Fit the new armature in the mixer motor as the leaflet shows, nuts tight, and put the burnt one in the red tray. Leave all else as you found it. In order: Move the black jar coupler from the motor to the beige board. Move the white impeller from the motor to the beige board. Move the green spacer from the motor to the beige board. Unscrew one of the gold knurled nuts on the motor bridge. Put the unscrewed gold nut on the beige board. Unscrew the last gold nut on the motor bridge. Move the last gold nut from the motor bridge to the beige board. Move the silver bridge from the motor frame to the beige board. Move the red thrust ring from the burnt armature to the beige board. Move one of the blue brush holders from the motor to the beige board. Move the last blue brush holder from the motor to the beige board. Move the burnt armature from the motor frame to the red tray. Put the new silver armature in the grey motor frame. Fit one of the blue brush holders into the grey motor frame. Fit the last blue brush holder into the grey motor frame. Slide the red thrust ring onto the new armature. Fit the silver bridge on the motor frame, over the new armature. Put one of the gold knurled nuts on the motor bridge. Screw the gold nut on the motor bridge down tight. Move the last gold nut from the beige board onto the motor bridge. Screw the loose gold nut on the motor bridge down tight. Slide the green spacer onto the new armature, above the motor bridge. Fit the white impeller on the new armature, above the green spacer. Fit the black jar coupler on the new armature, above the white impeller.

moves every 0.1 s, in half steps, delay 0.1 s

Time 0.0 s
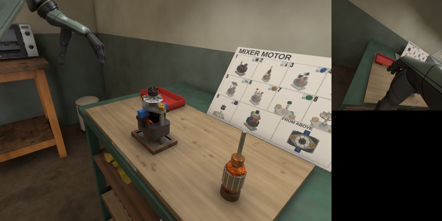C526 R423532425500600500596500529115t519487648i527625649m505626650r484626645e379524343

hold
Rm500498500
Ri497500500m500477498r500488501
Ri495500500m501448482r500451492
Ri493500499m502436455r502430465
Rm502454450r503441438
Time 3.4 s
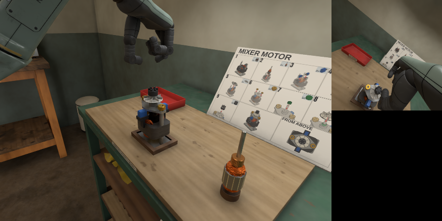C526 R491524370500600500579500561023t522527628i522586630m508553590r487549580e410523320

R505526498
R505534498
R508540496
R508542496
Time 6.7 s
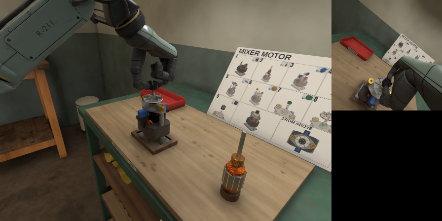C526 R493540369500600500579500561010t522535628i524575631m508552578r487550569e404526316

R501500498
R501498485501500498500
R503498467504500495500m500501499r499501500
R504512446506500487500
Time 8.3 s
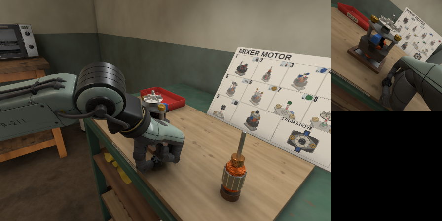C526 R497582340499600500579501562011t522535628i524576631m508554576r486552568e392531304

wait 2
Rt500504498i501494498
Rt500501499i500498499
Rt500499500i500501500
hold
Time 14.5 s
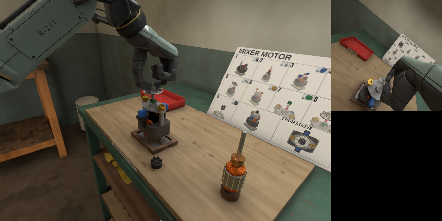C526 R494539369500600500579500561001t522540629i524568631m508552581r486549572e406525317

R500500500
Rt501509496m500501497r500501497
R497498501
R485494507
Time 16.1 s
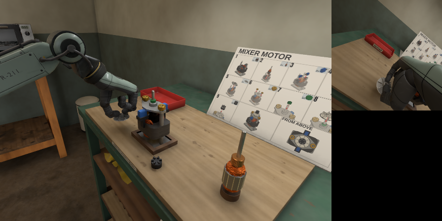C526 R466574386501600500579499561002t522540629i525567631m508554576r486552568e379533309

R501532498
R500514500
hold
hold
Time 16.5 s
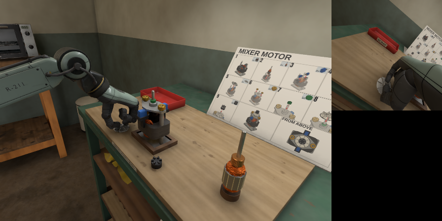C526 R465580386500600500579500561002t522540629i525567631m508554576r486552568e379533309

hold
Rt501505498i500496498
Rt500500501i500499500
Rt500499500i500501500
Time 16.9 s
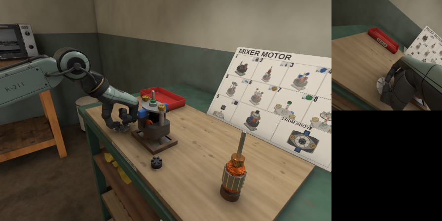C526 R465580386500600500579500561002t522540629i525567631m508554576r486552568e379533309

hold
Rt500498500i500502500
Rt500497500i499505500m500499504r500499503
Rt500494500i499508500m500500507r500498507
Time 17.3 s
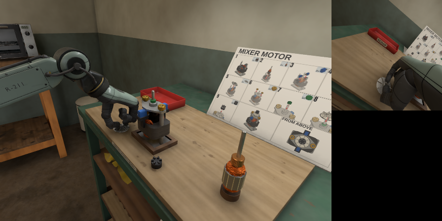C526 R465580386500600500579500561005t522538629i525570631m508553577r486551568e379533309

Rt500492501i498510499m500500507r500497508
Rt500496499m500500507r500498507
Rt500499499m500499506r500499505
Rt500502499
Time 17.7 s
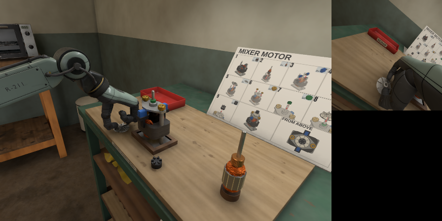C526 R465580386500600500579500561015t522532629i523580630m508553587r486548578e379533309

Rm500500503r500500502
hold
hold
R500490500
R500474500
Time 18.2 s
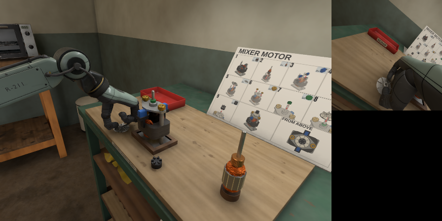C526 R465579386500600500579500561014t522533629i523580630m508552590r486548580e379533309

R503452499
R506428496
R513412492
R521406488
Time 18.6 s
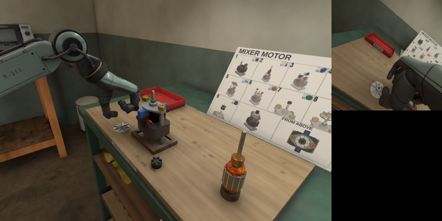C526 R467564385500600500579499561014t522533629i523580630m508553590r486548580e381532311

R531406483
R541410478
R555420470
R566432463
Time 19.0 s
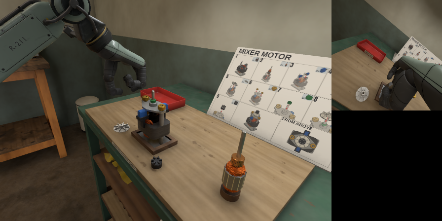C526 R476545380500600501579499561014t522533629i523580630m508553590r486548580e392530316

R573450460
R576472458
R563492465
R539508478
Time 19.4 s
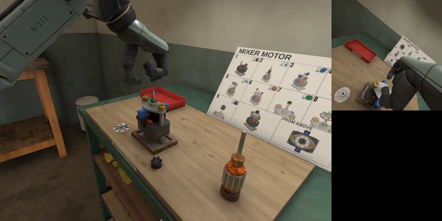C526 R491538371499600500579500561014t522533629i523580630m508553590r486548580e404526317

R518512489
R506506496
hold
hold
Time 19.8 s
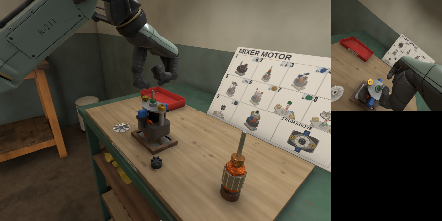C526 R494539369500600500579500561014t522533629i523580630m508553590r486548580e405526317

R500512500i500499500
R499526502500502500500t501503499i501497499m500500498r500500498
R499538502t500501500i500499500m499500500r501500500
R498544499r500500501
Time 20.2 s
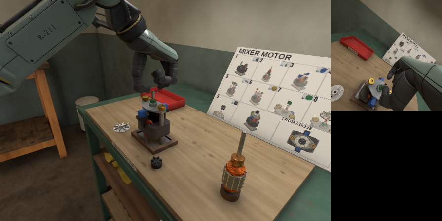C526 R494545369500600500580500561011t522535628i524578630m508553589r487548579e403526316

R498536499t500499501m500500501r500500501
R500524500
R500512500t500499500
hold
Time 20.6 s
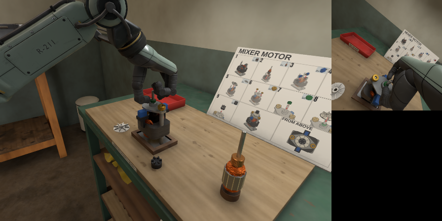C526 R494550369500600500580500561013t522534629i523579630m508552589r487548580e401527315

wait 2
Rt500503500i500497500
Rt500505500i501495500
hold
Ri501495500
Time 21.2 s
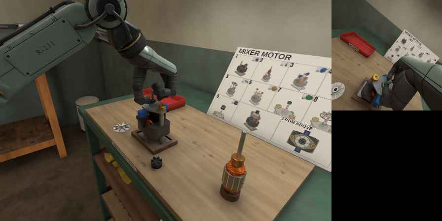C526 R494551369500600500580500561008t522537629i524575630m508552589r487548580e400527315

Ri500495500
Rt500501500i500495500
Rt500502500i500495500
Rt500499500i500498500
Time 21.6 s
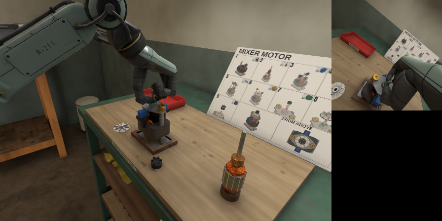C526 R493550369500600500580500561003t522539629i524570631m508552589r487548580e400527315

Rt500501499i500498499m500500499r500500499
Rt501504497i501496497m500500496r500500497
Rt501507497i501494497r500500496
Ri501495497m500500496
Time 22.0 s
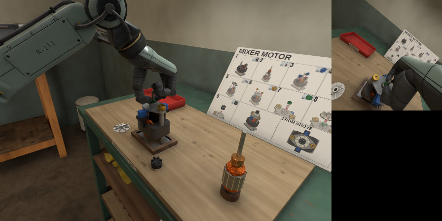C526 R494551369500600500580500560002t522539628i524569630m508553587r487548578e400527315

R500496500t500507498i501493497m500500496r500500497
R500486500m500500496r500500497
R500474500m500500496r500500497
R500462500m500500496r500501497
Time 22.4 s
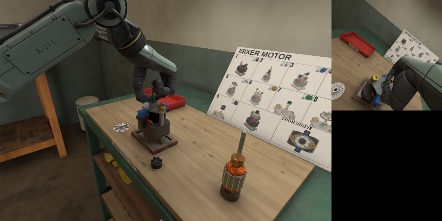C526 R493549369500600500580500561002t522540628i524569631m508553582r487548574e401527315

R500460500t501507497m500500496r500501497
R502468501
R500480500m500501497r500501497
hold
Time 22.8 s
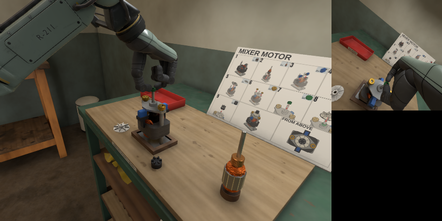C526 R494541369500600500580500560002t522540628i524569631m508553577r487549570e404526317

hold
Rr500502499
hold
R504498495
R507494486
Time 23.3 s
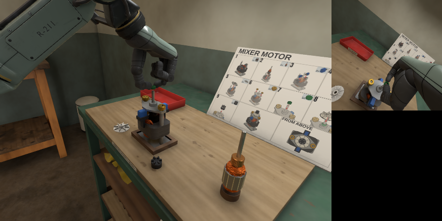C526 R493541369500600500580500561002t522540628i524569631m508554576r487552568e404526317

R512498470500504500500
R521512452500508500500
R526530437500512500500
R529544429500516500500
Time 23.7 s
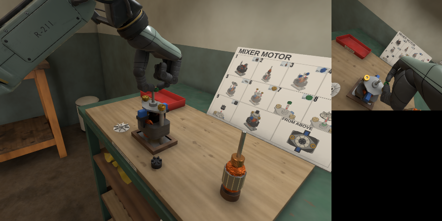C526 R497542361500600500582500557002t522540628i524569631m508554576r487552568e404526313

R529552429498518499500
R529558434498518499500
R525564439500518500500
R524570443498518499500
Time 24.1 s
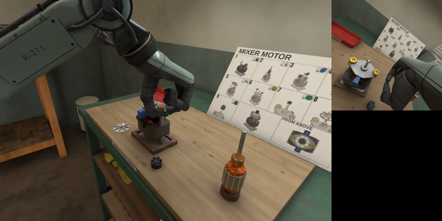C526 R504554346499600500589501546002t522540628i524569631m508554576r487552568e401528308

R522576448499518497500
R517580457499518497500
R510578470499514497500
R506568483499510497500
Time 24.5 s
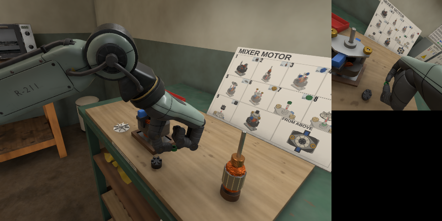C526 R508571335499600500594501533002t522540628i524569631m508554576r487552568e398529306

R503552492
R501534498
R500518500
R499506502
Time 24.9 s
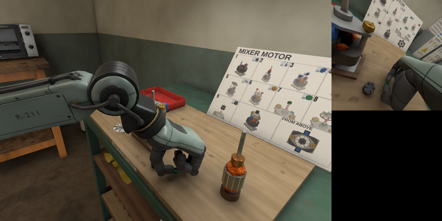C526 R509581333500600500595500530002t522540628i524569631m508554576r487552568e397529305

hold
hold
hold
Rt501503499i501496498
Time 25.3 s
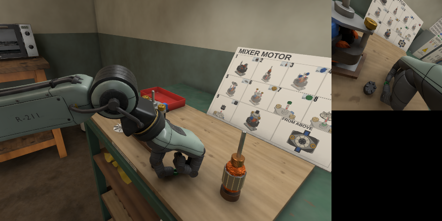C526 R509582333500600499595500530002t522540628i524569631m508554576r487552568e396530305

Rt499500500i500499500
Rt500499500i500501500
hold
Rt501498500i500502500
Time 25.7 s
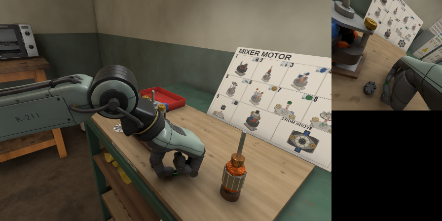C526 R509582333500600499595500530003t522539628i524569631m508554576r487552568e396530306

Rt500496500i499506500m500499505r500498504
Rt500493501i499509500m500498508r500499506
Rm500499510r500499506
Rt500498500m500500508r500499506
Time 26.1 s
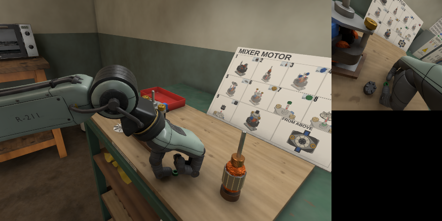C526 R509582333500600499595500530012t522533629i523577631m508552584r487551573e396530306

Rm500501505r500498505
Rm500500503r500498505
hold
Rm500500501
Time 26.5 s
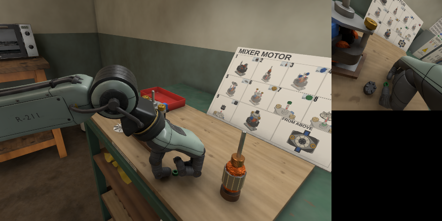C526 R509582333500600499595500530013t522534628i523579631m508552589r487548580e396530306

hold
R500490500
R500472500
R500462500
R500460500
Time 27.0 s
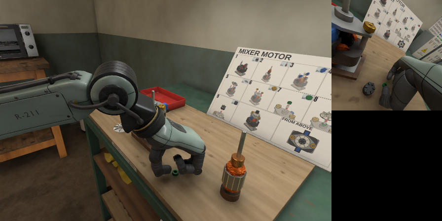C526 R509578333500600500595500530013t522534628i523579631m508552589r487548580e397529306

R500470500
R500486500
hold
hold
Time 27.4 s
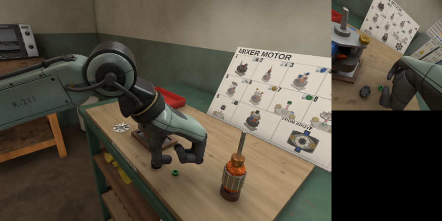C526 R509572333500600499595500530013t522534628i523579631m508552589r487548580e397529306

Ri500501500
Rt500497505i498505506
Rt500485516i496519517
Rt500470520i497535518
Rt498462513i499534510
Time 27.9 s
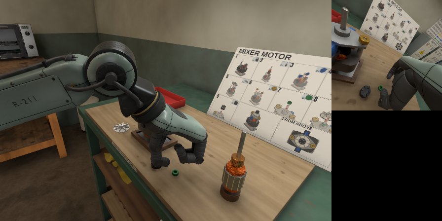C526 R509573333500600499595500530039t522518644i519600648m508552589r487548580e397529306

Rt498470504i500525500
Rt498484499i500511498
Rt499493499
hold
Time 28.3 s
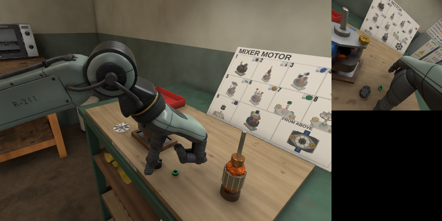C526 R509573333500600499595500530081t520489648i519625648m508552589r487548580e397529306

R500498500t499504501i500499501
R500488500500502500500t500509501i500495501
R499476502500506500500t500512501i500492502
R498466506500512500500t500511500i500491501
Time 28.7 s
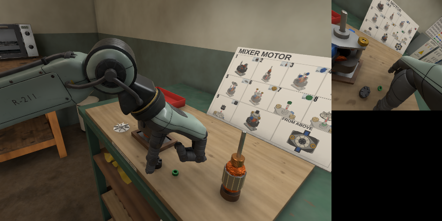C526 R508570333500600500596500528069t520496649i520617651m508552589r487548580e398529306

R496460511500518500500t500510500i500493499
R494454517500522500500t500510500
R492450525499526502500t500511500
R490452528499528502500t500511500i500498499
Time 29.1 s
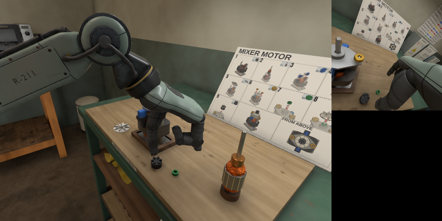C526 R507560337500600500599500512052t520509649i520609650m508552589r487548580e398529308

R489454532500528500500t500510500i500494500
R488456536500528500500t500509500i500490500
R487460538500528500500t500509500i500489500
R486462542499528502500t500508500i500489500
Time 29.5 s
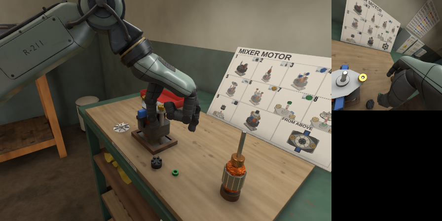C526 R504550345501600500599499489036t520521649i520599650m508552589r487548580e400528314

R485464543499528502500t500508500i500489500
R484468545500528500500t500509500i500489500
R484472545500526500500t500503500i501489500
R486480542499520502500t500503500i500495500
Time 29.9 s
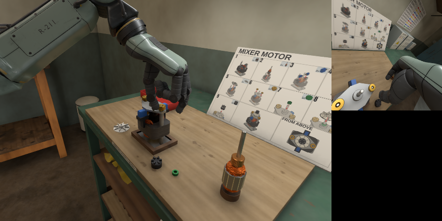C526 R501543355501600500595499468019t520530649i520585650m508552589r487548580e404525321

R488488536499516502500t500503500i500495500
R491496526499510502500t500503499i500497499
R494504517t500507498i501492498m500500498r500500498
R497506508t500501500i500498500m499500500r500501500
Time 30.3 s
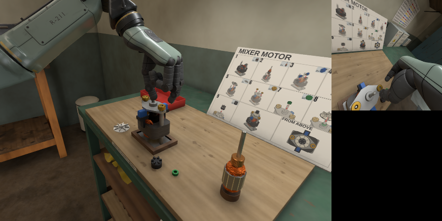C526 R499542361500600500592500460013t520534648i521579649m508552589r487548579e406523326

R499502502500500500500t500503500i500498500r500500499
Rt500506499i500495499m500500497r500501497
Rt500499500i500501500m500500501r500500501
R500502500t500496501i500502501
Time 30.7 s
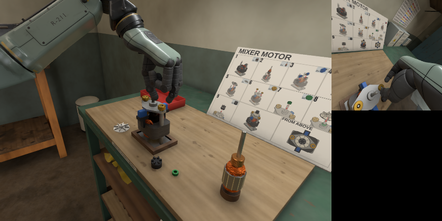C526 R499542361500600500592500460006t520539648i521576649m508552587r487549577e406523326

R500512500
R499522502
R499524502t500499500
R500522500
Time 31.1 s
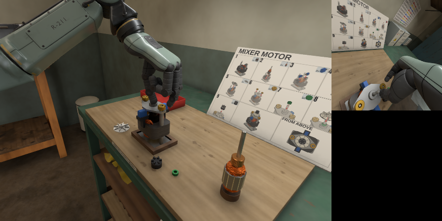C526 R499546361500600500592500460013t520533649i521580650m508552590r487549580e404524325

hold
R500502500
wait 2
R500502500t500504500i500496500
Rt500506500i500495500
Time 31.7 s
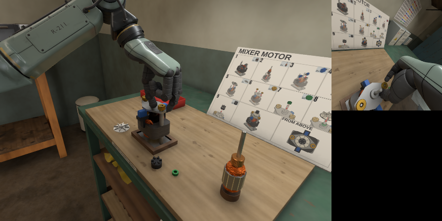C526 R499547361500600500592500460014t520533649i521579650m508552590r487549580e404524325

Ri500495500
Rt500505500i501494500
Rt500501500i500499500
R500502500500496500500t500509497i501491497m500500498r500500498
